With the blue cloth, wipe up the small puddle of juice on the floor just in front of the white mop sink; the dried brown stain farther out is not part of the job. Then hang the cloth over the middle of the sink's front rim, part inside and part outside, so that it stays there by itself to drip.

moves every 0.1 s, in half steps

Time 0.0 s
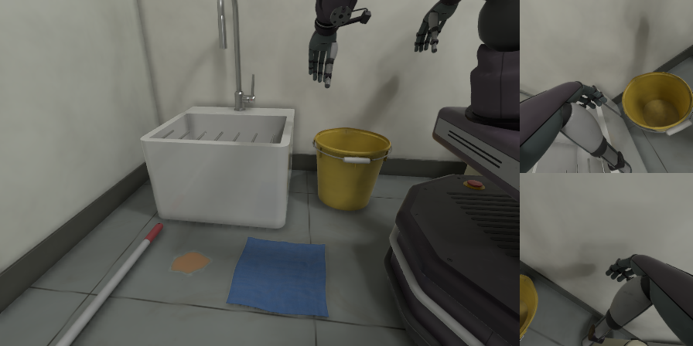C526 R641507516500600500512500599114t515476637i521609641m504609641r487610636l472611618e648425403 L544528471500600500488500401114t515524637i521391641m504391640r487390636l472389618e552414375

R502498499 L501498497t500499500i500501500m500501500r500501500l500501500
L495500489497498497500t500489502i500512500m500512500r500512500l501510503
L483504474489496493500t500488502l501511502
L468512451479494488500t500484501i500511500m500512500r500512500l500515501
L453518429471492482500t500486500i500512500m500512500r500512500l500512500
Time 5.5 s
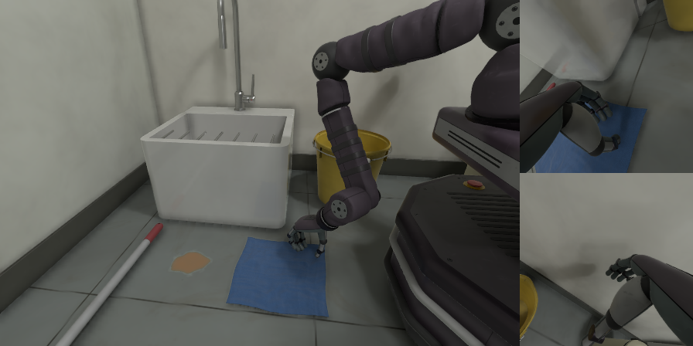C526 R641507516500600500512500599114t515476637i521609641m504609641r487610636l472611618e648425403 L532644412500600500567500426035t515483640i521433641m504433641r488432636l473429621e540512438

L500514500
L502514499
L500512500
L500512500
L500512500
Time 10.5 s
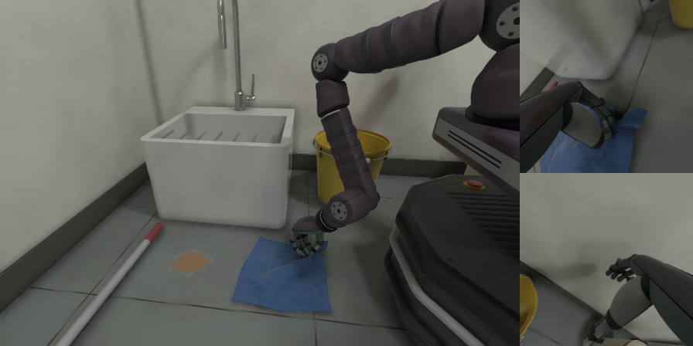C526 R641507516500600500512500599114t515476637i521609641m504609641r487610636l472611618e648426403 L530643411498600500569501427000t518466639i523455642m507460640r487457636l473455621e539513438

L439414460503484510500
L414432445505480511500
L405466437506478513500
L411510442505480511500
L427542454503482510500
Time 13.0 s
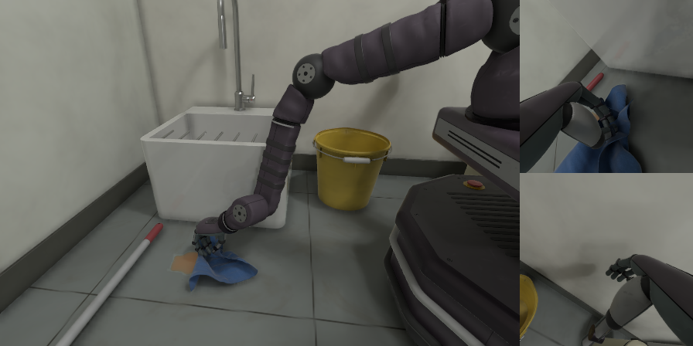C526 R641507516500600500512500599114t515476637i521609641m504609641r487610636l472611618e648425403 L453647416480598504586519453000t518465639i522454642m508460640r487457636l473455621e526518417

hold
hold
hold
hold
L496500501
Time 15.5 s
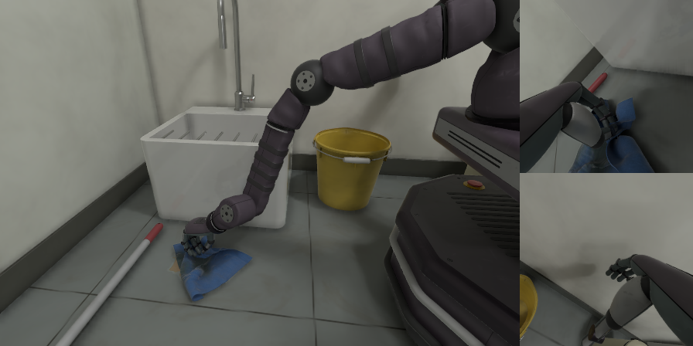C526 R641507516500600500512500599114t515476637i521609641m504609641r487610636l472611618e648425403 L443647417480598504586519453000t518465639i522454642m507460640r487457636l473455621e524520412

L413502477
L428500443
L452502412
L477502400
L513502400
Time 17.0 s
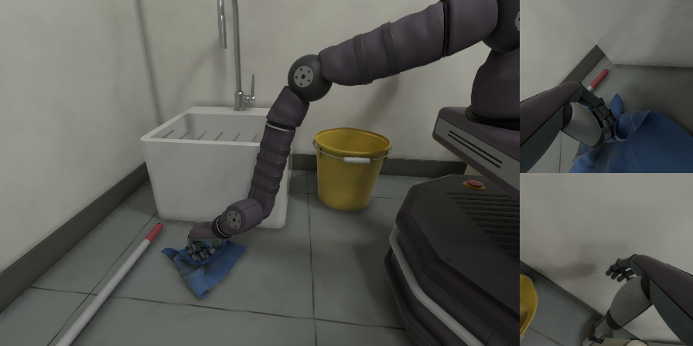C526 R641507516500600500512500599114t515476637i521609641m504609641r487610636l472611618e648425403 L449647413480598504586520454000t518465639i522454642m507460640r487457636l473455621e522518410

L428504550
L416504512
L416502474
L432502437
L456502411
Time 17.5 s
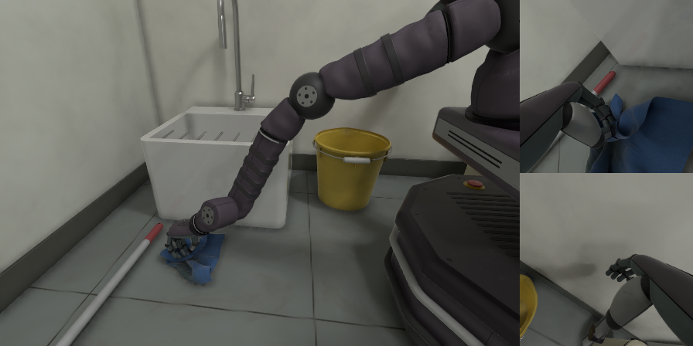C526 R641507516500600500512500599114t515476637i521609641m504609641r487610636l472611618e648426403 L433647412480598504586519453000t519465639i522454642m508460640r487458636l473455621e523526403

L487502397
L515502401
L547504414
L571506438
L590506472
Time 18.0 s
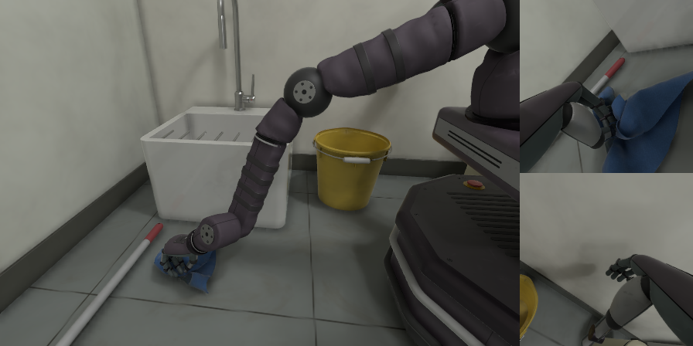C526 R641507516500600500512500599114t515476637i521609641m504609641r487610636l472611618e648425403 L438647396479598504586520453000t519465639i522454642m508460640r487458636l473455621e519523395

L593506502
L579506526
L559506534
L534504527
hold
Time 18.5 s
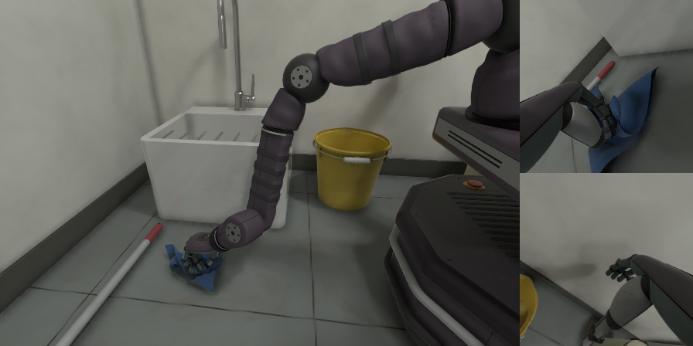C526 R641507516500600500512500599114t515476637i521609641m504609641r487610636l472611618e648425403 L450647399479598504586520454000t518465639i522454642m508460640r487458636l473455621e519517402

hold
hold
L507504502
hold
L502504518
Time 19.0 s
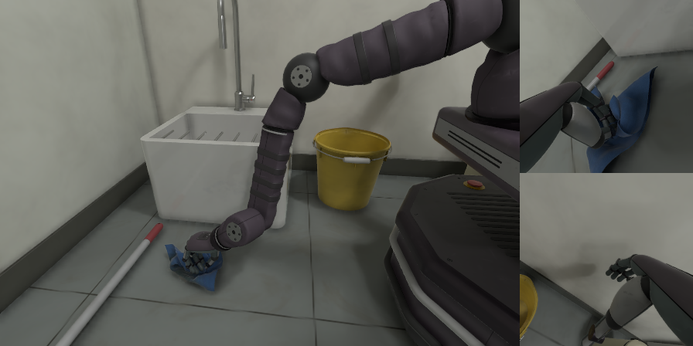C526 R641507516500600500512500599114t515476637i521609641m504609641r487610636l472611618e648425403 L451647400479598504586520453000t518465639i522454642m508460640r487458636l473455621e519516403

L496504541
L487504573
L477504595
L464504601
L451504591
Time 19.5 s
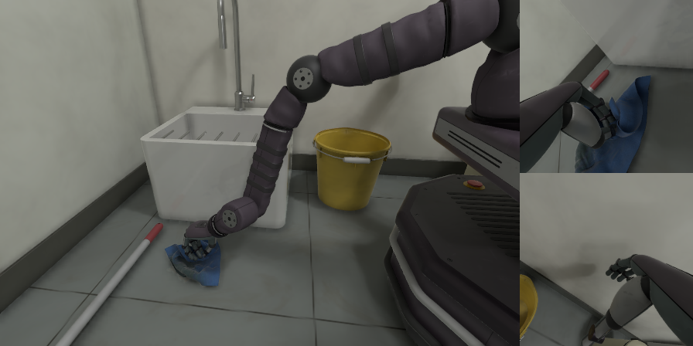C526 R641507516500600500512500599114t515476637i521609641m504609641r487610636l472611618e648425403 L446647414480598504586519453000t518465639i522454642m508460640r487458636l473455621e521518408

L439504567
L432502538
L431502501
L431502467
L442502434
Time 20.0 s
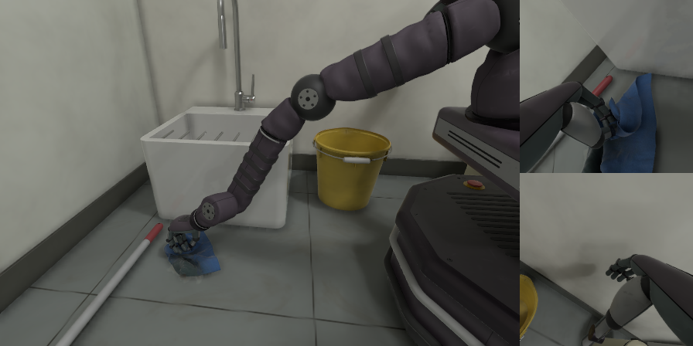C526 R641507516500600500512500599114t515476637i521609641m504609641r487610636l472611618e648425403 L432647419480598504586519453000t519465639i522454642m508460640r488458636l473455621e523527404

L453502410
L476502395
L495504389
L520504397
L542506412
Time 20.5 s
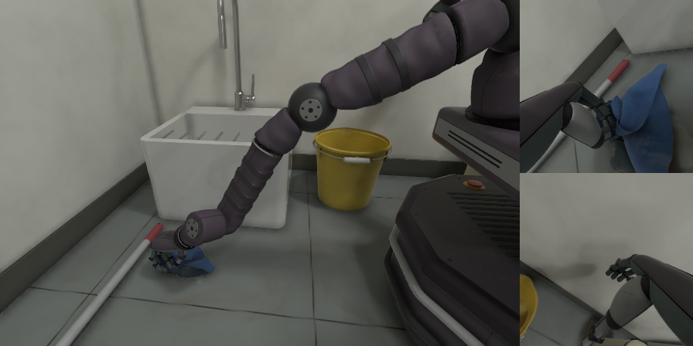C526 R641507516500600500512500599114t515476637i521609641m504609641r487610636l472611618e648425403 L428647399480598504586520453000t519465639i522454642m508460640r488458636l473455621e521529390

L561506441
L571506467
L577506505
L576506535
L565506568
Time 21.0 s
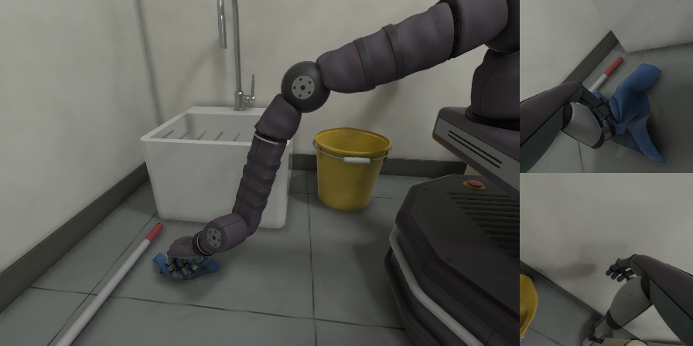C526 R641507516500600500512500599114t515476637i521609641m504609641r487610636l472611618e648425403 L442647396479598504586520454000t519465639i522454642m508460640r488458636l473455621e517520394

L549506591
L528506604
L509506608
L485506599
L466506586
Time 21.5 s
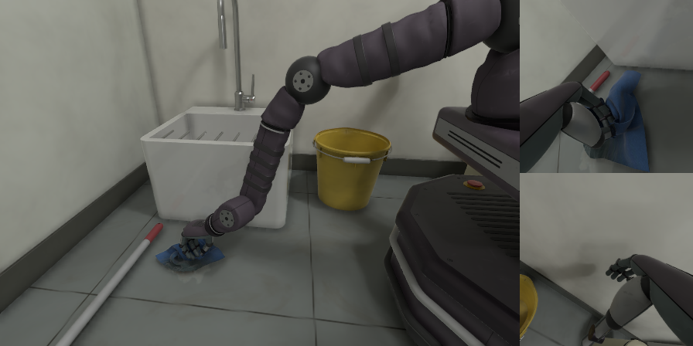C526 R641507516500600500512500599114t515476637i521609641m504609641r487610636l472611618e648425403 L444647415480598504586520454000t519465639i522454642m508460640r488458636l473455621e520518405

L449504558
L437504528
L434504491
L434502456
L445502425
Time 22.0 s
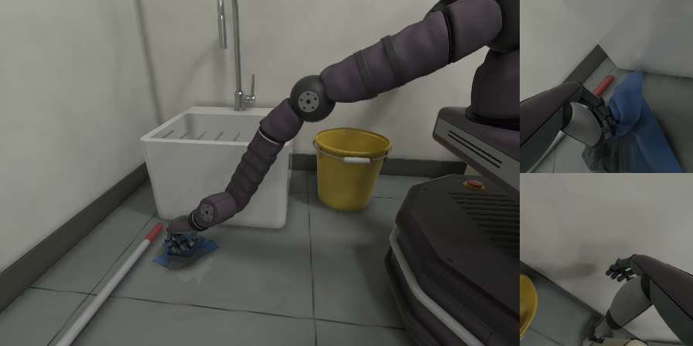C526 R641507516500600500512500599114t515476637i521609641m504609641r487610636l472611618e648425403 L431647418480598504586519453000t519465639i522454642m508460640r488458636l473455621e523527402

L459502402
L483502392
L504502392
L529504405
L549506422
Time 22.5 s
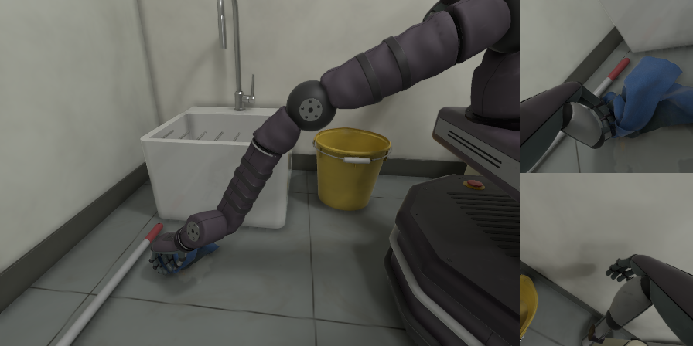C526 R641507516500600500512500599114t515476637i521609641m504609641r487610636l472611618e648425403 L429647398480598504586520453000t519464639i522454643m508460640r488458636l473455621e520528389

L563504453
L573504479
L580504515
L585506545
L578506562
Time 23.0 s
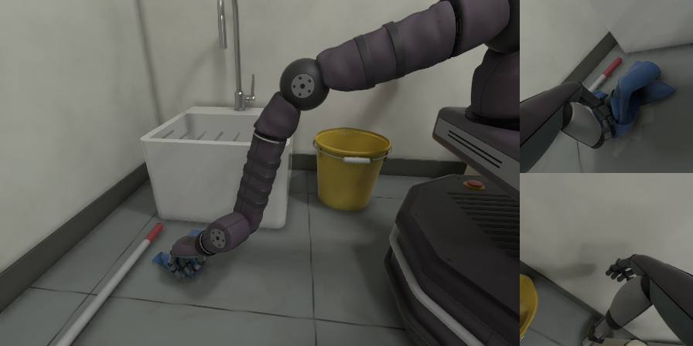C526 R641507516500600500512500599114t515476637i521609641m504609641r487610636l472611618e648425403 L443647397479598504586520454000t519464639i522454642m508460640r488458636l473455621e517518392

L564506564
L545506549
hold
hold
hold
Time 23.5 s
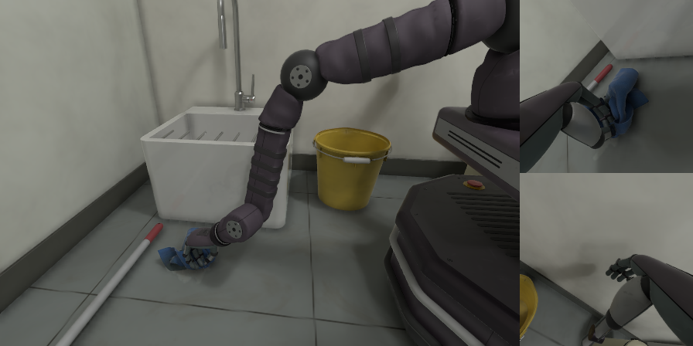C526 R641507516500600500512500599114t515476637i521609641m504609641r487610636l472611618e648425403 L450647404479598504586520454000t519464639i522454642m508460640r488458636l473455621e517515399

hold
hold
hold
L501506504
L486506502
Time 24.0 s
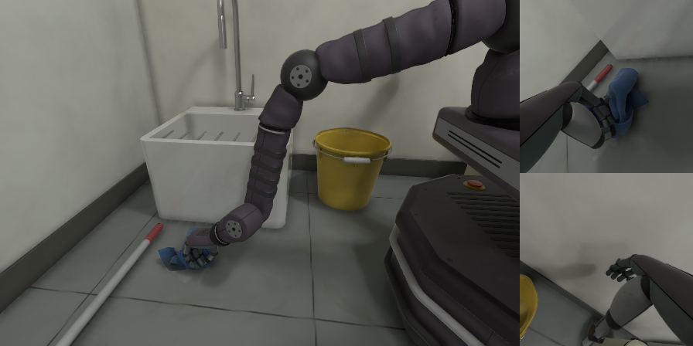C526 R641507516500600500512500599114t515476637i521609641m504609641r487610636l472611618e648425403 L450647404480598504586520454000t519465639i522454642m508460640r488458636l473455621e517515400

L468504497
L446504481
L439502458
L450502434
L470502417
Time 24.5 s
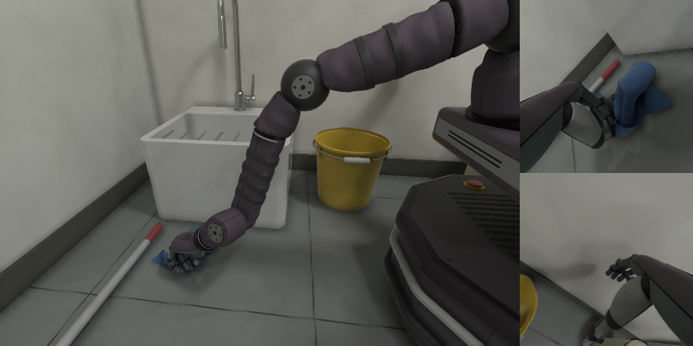C526 R641507516500600500512500599114t515476637i521609641m504609641r487610636l472611618e648425403 L439647398480598504586519453000t519465639i522454643m508460640r488458636l473455621e517519394

L494502408
L513502406
L530504407
L538504408
L545504410
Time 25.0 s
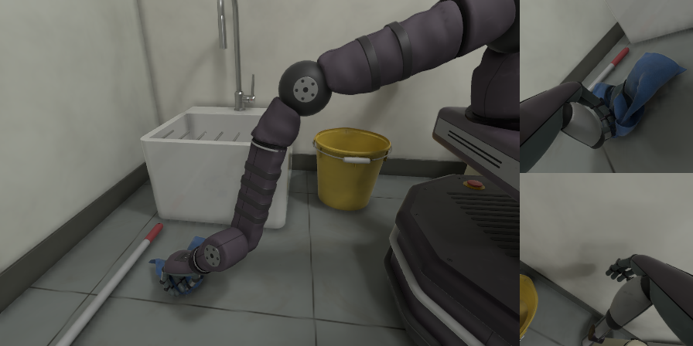C526 R641507516500600500512500599114t515476637i521609641m504609641r487610636l472611618e648425403 L442647379480598504586520453000t519465639i522454643m508460640r488458636l473455621e516519383

L549504414
L548504420
L544504432
L537504444
L529504458
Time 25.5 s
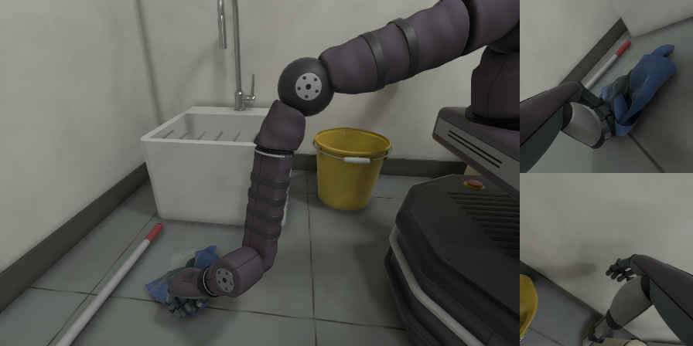C526 R641507516500600500512500599114t515476637i521609641m504609641r487610636l472611618e648425403 L450647365479598504586520453000t519465639i522454643m508460640r488458636l473455621e515517376

L519504473
hold
hold
hold
hold
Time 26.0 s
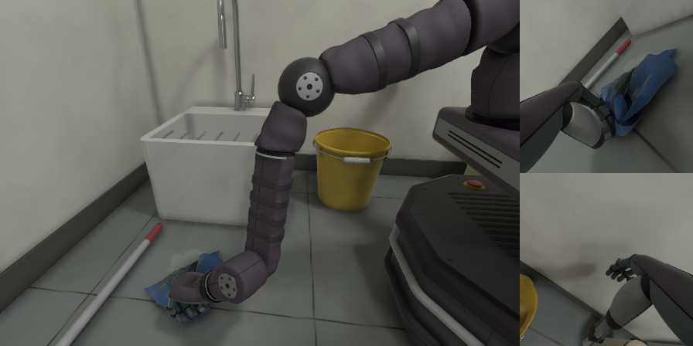C526 R641507516500600500512500599114t515476637i521609641m504609641r487610636l472611618e648425403 L451647363479598504586520453000t519465639i522454643m508460640r488458636l473455621e515517374

L504482507
L503454516499502498500
L499416530499504496500
L495386537499504496500
L495372544498504494500
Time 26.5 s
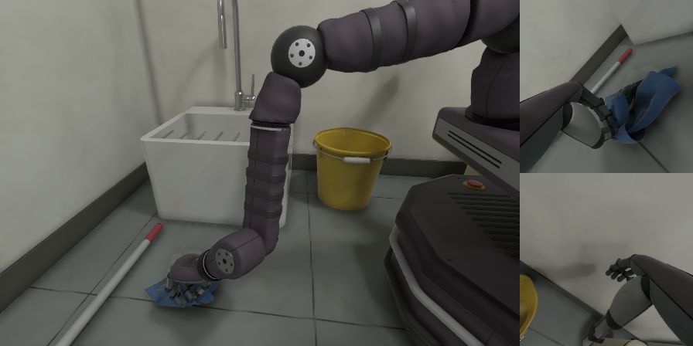C526 R641507516500600500512500599114t515476637i521609641m504609641r487610636l472611618e648425403 L452634367481598504586518452000t519465639i522454643m508460640r488458636l473455621e512505378

L497366543500504494500
L495366545500506494500
L496366547500506494500
L495368550500504494500
L494370556500504494500
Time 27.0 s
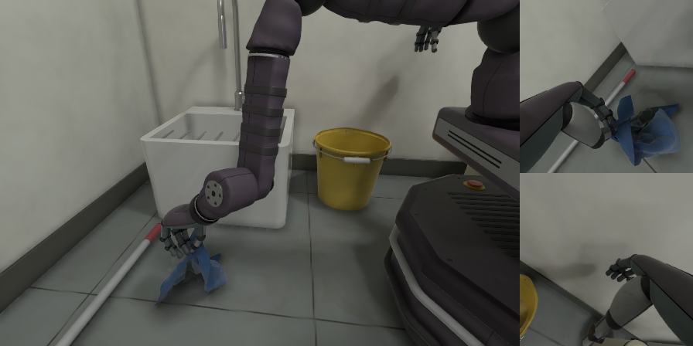C526 R641507516500600500512500599114t515476637i521609641m504609641r487610636l472611618e648425403 L451606377485599504585515449000t519465639i522454643m508460640r488458636l473455621e512477386

L494374561498504494500
L494378569498506494500
L493382573498506494500
L491386580500506494500
L491390586500504494500
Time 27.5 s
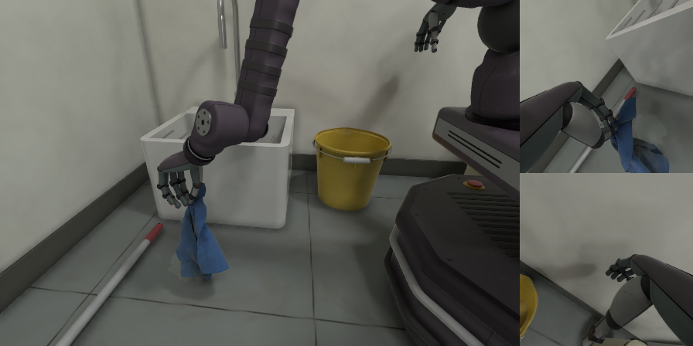C526 R641507516500600500512500599114t515476637i521609641m504609641r487610636l472611618e648425403 L449582392489599503583511446000t519465639i522454643m508460640r488458636l473455621e520453391

L491396593500504494500
L489402600
L491408605499504496500
L490414610499504496500
L489418612499504496500
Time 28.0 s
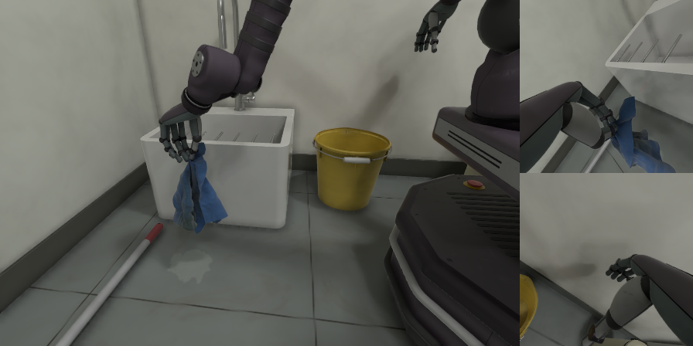C526 R641507516500600500512500599114t515476637i521609641m504609641r487610636l472611618e648425403 L448562414493600503582507444000t519465639i522454643m508460640r488458636l473455621e529438395

L488424617501504496500
L489426619501504496500
L490432610
L493440599499504498500
L493452580
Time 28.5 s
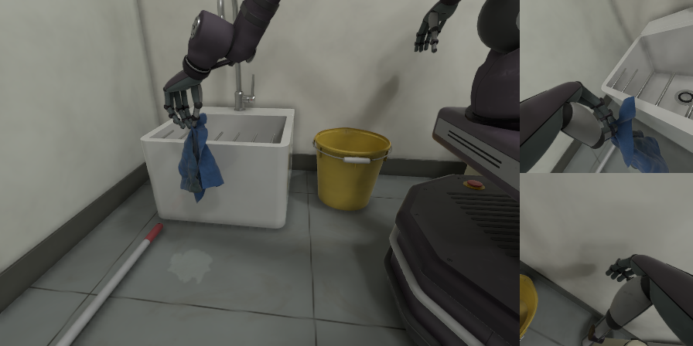C526 R641507516500600500512500599114t515476637i521609641m504609641r487610636l472611618e648425403 L446549437495600503581505442000t519464639i522454643m508460640r488458636l473455621e534433397

L493462559499502498500
L496476535
L499486517
hold
hold
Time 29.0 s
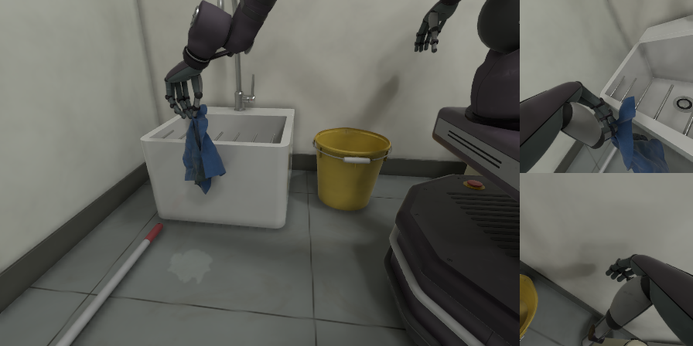C526 R641507516500600500512500599114t515476637i521609641m504609641r487610636l472611618e648425403 L445545443496600502581504441000t519464639i522454643m508460640r488458636l473455621e533433395

hold
hold
hold
L503500497
hold
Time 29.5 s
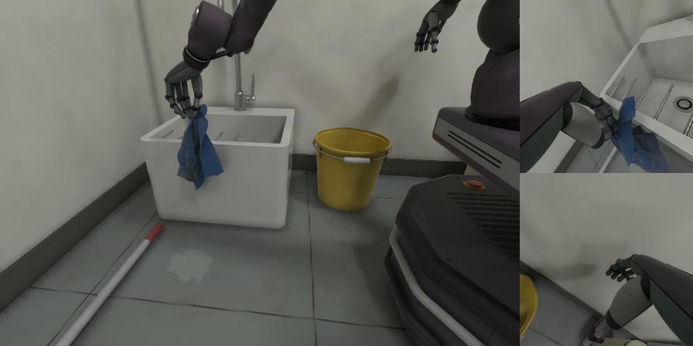C526 R641507516500600500512500599114t515476637i521609641m504609641r487610636l472611618e648425403 L445545443496600502581504441000t519464639i522454643m508460640r488458636l473455621e534433395

hold
hold
hold
hold
hold
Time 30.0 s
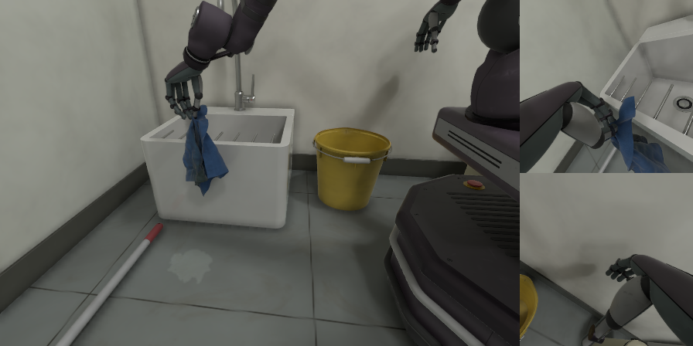C526 R641507516500600500512500599114t515476637i521609641m504609641r487610636l472611618e648425403 L445545443496600502581504441000t519464639i522454643m508460640r488458636l473455621e534433396

hold
hold
hold
hold
hold
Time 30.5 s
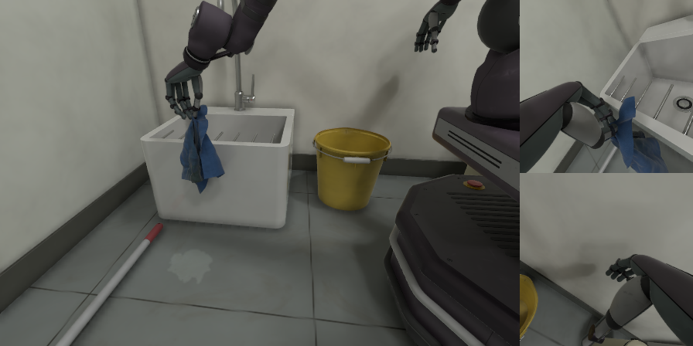C526 R641507516500600500512500599114t515476637i521609641m504609641r487610636l472611618e648425403 L445545443496600502581504441000t519464639i522454643m508460640r488458636l473455621e534433396

hold
hold
hold
hold
hold
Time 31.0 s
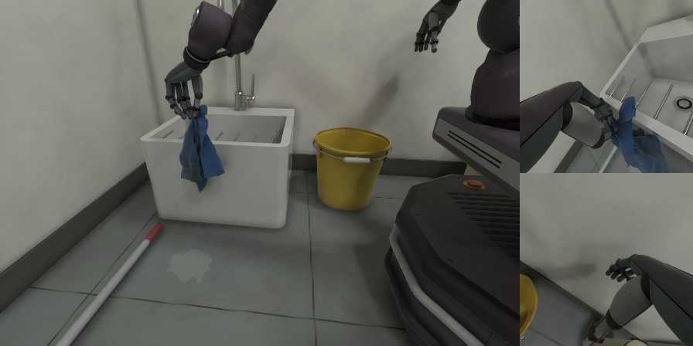C526 R641507516500600500512500599114t515476637i521609641m504609641r487610636l472611618e648425403 L445545443496600502581504441000t519464639i522454643m508460640r488458636l473455621e534433396

hold
hold
hold
hold
hold
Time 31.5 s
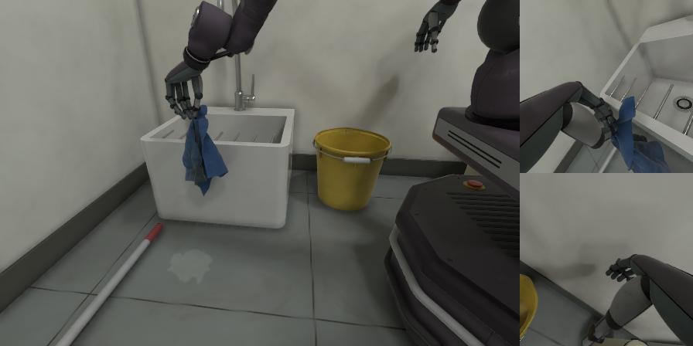C526 R641507516500600500512500599114t515476637i521609641m504609641r487610636l472611618e648425403 L445545443496600502581504441000t519464639i522454643m508460640r488458636l473455621e534433396

hold
hold
hold
hold
hold
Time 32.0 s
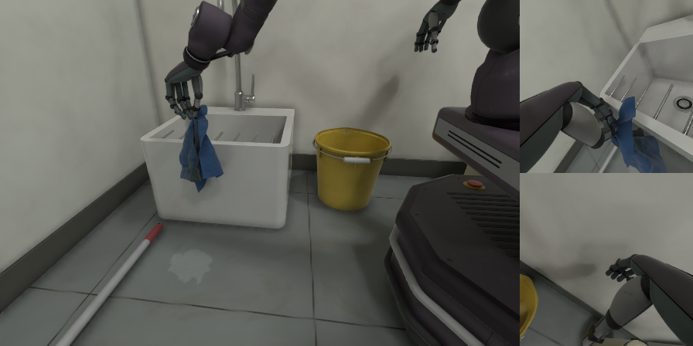C526 R641507516500600500512500599114t515476637i521609641m504609641r487610636l472611618e648425403 L445545443496600502581504441000t519464639i522454643m508460640r488458636l473455621e534433396

hold
hold
hold
hold
hold
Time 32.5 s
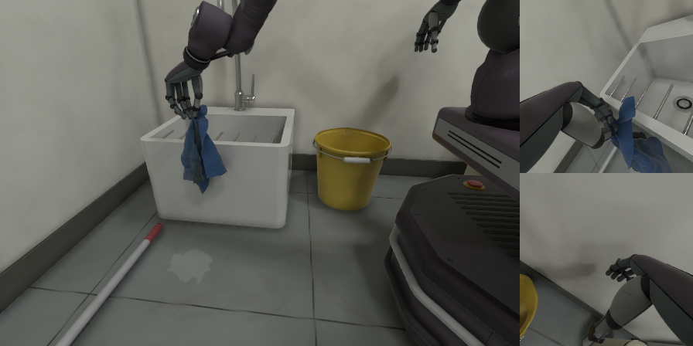C526 R641507516500600500512500599114t515476637i521609641m504609641r487610636l472611618e648425403 L445545443496600502581504441000t519464639i522454643m508460640r488458636l473455621e534433396

hold
hold
L506498519
L509498543
L516500577
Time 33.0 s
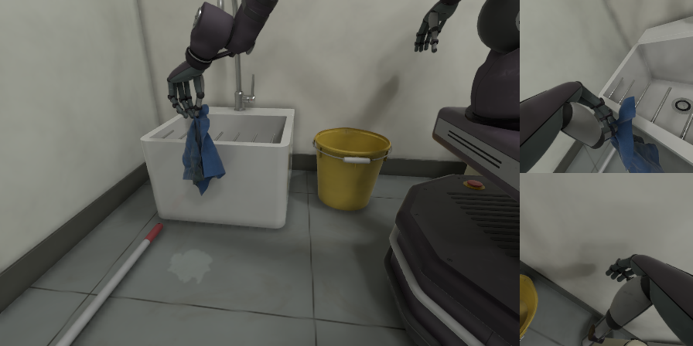C526 R641507516500600500512500599114t515476637i521609641m504609641r487610636l472611618e648425403 L446545447496600503581504441000t519464639i522454643m508460640r488458636l473455621e534433398

L516500598
L520504611
L519510614
L518518603
L515524594503500501500
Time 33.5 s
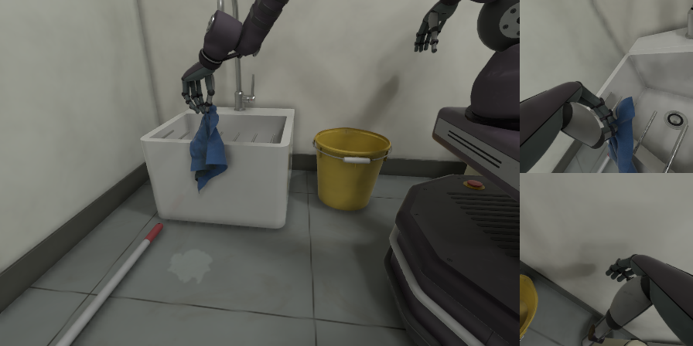C526 R641507516500600500512500599114t515476637i521609641m504609641r487610636l472611618e648425403 L449548469497600502581504441000t519464639i522454643m508460640r488458636l473455621e537438413

L514530584
L514534577
L512540574
L513544567
L509548548
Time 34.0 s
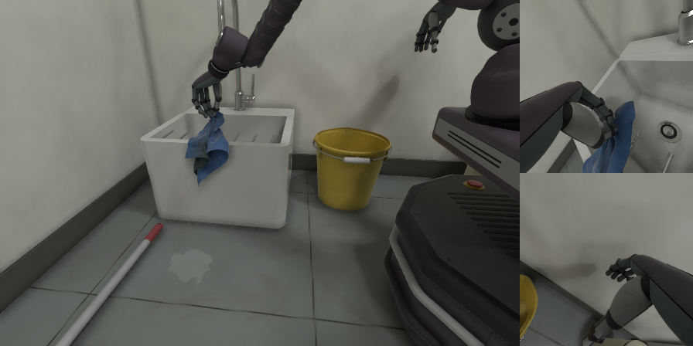C526 R641507516500600500512500599114t515476637i521609641m504609641r487610636l472611618e648425403 L452557485496600503581505441000t519464639i522454643m508460640r488458636l473455621e539448426

L504548526
L501544504
L500540494
L500530487
L498522488
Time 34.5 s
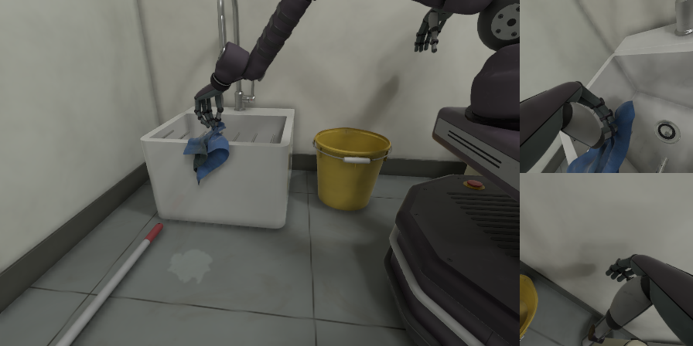C526 R641507516500600500512500599114t515476637i521609641m504609641r487610636l472611618e648425403 L452565486496600503581505441000t519464639i522454643m508460640r488458636l473455621e539455432

L499512490
hold
hold
hold
hold
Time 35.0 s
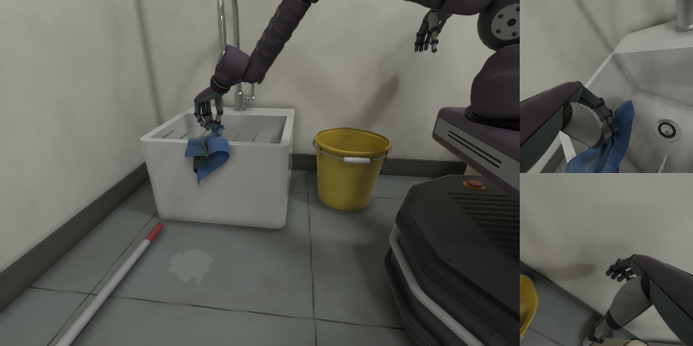C526 R641507516500600500512500599114t515476637i521609641m504609641r487610636l472611618e648425403 L452567485496600503581505441000t519464639i522454643m508460640r488458636l473455621e539456432

hold
L500496500
hold
hold
hold
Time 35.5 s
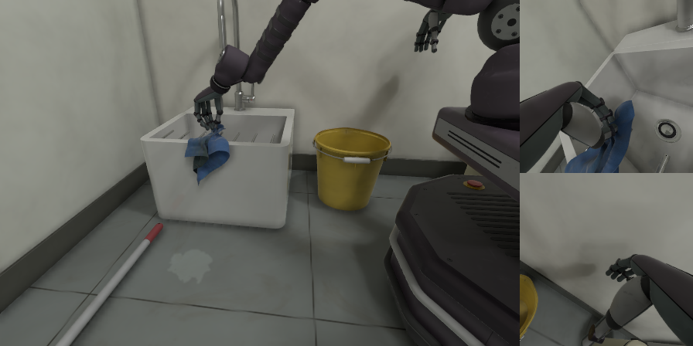C526 R641507516500600500512500599114t515476637i521609641m504609641r487610636l472611618e648425403 L452567485496600503581505441000t519464639i522454643m508460640r488458636l473455621e539456432

L502494499t502461480i495526485m497510494
L502492499t500476490i497512492m497499498r499490501l499491502
L502490499t497509501i501485499m496478502r498475502l499475502
L500488500t496532501i502467500m497463501r499465500l499464500
L499484498t497539501i499467498m498463501r501477499l501474499
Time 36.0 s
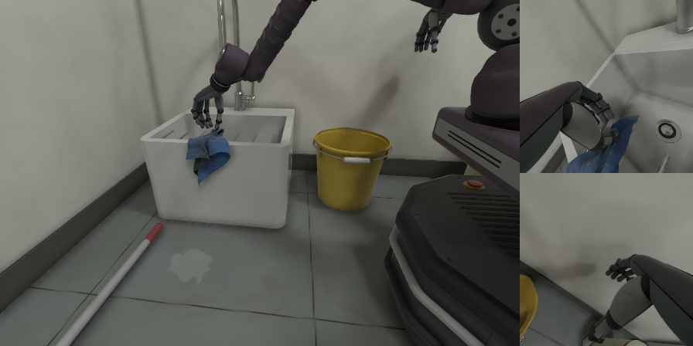C526 R641507516500600500512500599114t515476637i521609641m504609641r487610636l472611618e648425403 L452566485496600503581505441037t516482641i523430642m504431642r486428637l472425623e539456432

L499478498t499527499m499479498r502488498l501487498
L501462497t500509499i498493498m500492499r501492499l501493498
L503442497t500501500i500499500
L508416485
L516400472
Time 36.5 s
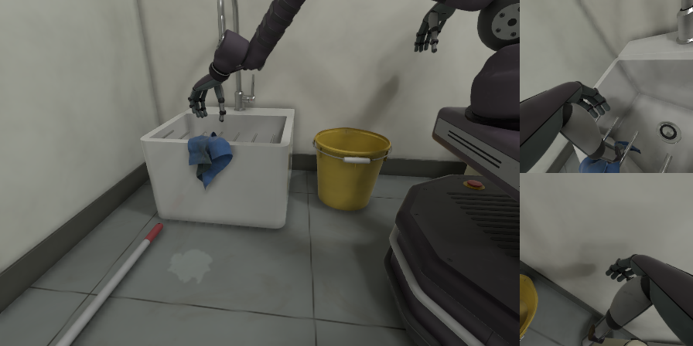C526 R641507516500600500512500599114t515476637i521609641m504609641r487610636l472611618e648425403 L452555484496600503581505441066t515499640i521417640m504418640r487417636l473414620e540449428

L526398448497500499500
L537408430
L545430410497500497500
L551448400499500496500
L553460393498500494500
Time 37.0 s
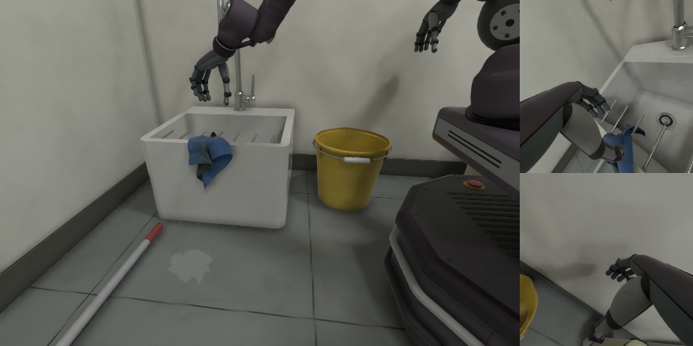C526 R641507516500600500512500599114t515476637i521609641m504609641r487610636l472611618e648425403 L460539468497600502581504441066t515499640i521417640m504418640r487417636l473414620e546431416

L554466391496500495500
L552468398
L547474410497500497500
L538478425
L528484443499500496500
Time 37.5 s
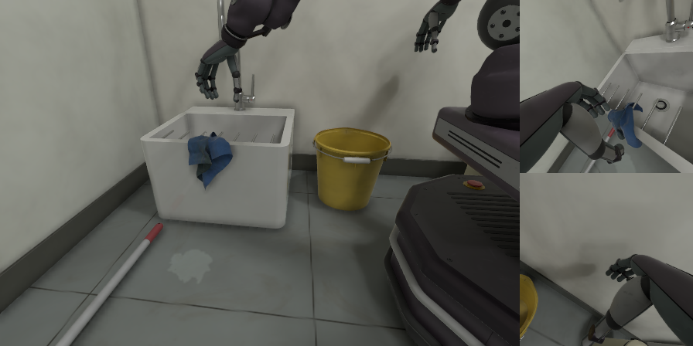C526 R641507516500600500512500599114t515476637i521609641m504609641r487610636l472611618e648425403 L469534448499600501581501441066t515499640i521417640m504418640r487417636l473414620e553419403

L518488465
hold
L505496494
L504498499
hold
